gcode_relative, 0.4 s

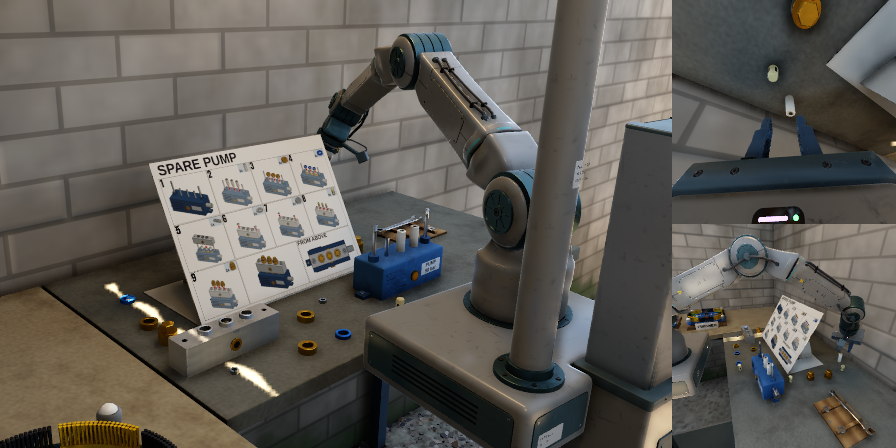R 772 -97 108, 32 32 -89, -72 70 -1, 31. Base. Camera -537 845 587, 74 -59 -33, -61 -79 4

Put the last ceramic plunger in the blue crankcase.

G91 G1 X20.6 Y32.5 Z-24.4 A1.0 B-1.3 C3.0 S31.0
